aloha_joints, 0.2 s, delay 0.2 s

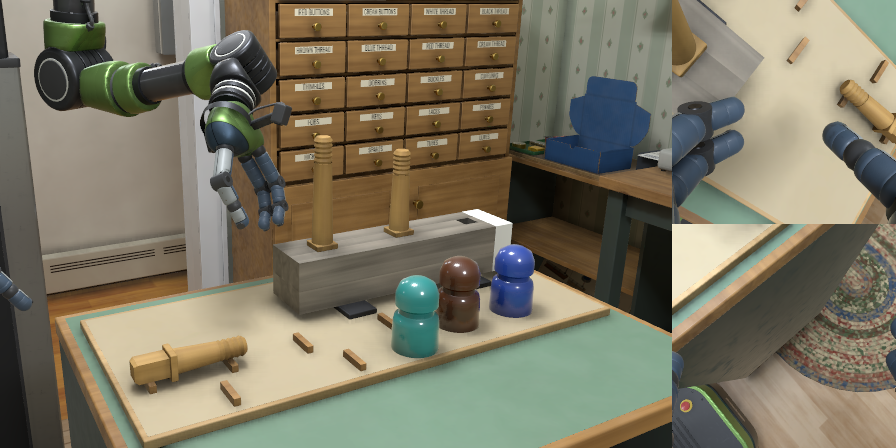R joints -11 4 90 48 -97 39, 516 -7 83, 39 43 -81, 80 -60 7, 126, tips 0 -75 146, 12 74 147, -12 74 147. L joints 31 -13 116 55 -76 84, 485 323 147, 51 3 -86, 51 -82 27, 50, tips 0 34 146, 12 -33 147, -12 -33 146. Torso joints 770. Base. Camera 1310 -27 433, -83 47 -32, 49 87 2
[0.539, -0.225, 2.027, 0.965, -1.327, 1.468, 0.39, 0.000, 0.034, 0.146, 0.012, -0.033, 0.147, -0.012, -0.033, 0.146, -0.186, 0.075, 1.577, 0.840, -1.701, 0.673, 1.00, 0.000, -0.075, 0.146, 0.012, 0.074, 0.147, -0.012, 0.074, 0.147, 0.770, 0.000, 0.000, 0.000]

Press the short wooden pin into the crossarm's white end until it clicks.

[0.329, 0.025, 1.776, 0.742, -1.193, 2.332, 0.40, 0.000, 0.034, 0.146, 0.012, -0.033, 0.147, -0.012, -0.034, 0.146, -0.186, 0.073, 1.579, 0.840, -1.701, 0.673, 1.00, 0.000, -0.075, 0.146, 0.012, 0.074, 0.147, -0.012, 0.074, 0.147, 0.770, 0.000, 0.000, 0.000]
